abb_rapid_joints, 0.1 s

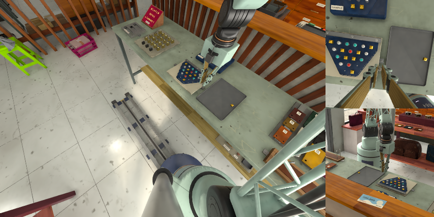R joints -28 23 125 -2 33 49, 547 263 941, 0 -2 -100, -34 -94 2, 14. Torso joints 48. Camera 34 243 1457, 38 24 -89, 52 -85 0
MoveAbsJ [-27.6,23.3,125.0,-2.1,32.5,49.3], vmax, fine, tool0;
g_MoveTo 14.0;
Set_torso [47.9];

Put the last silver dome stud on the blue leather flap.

MoveAbsJ [-30.5,25.2,121.6,-0.2,33.3,50.5], vmax, fine, tool0;
g_MoveTo 0.0;
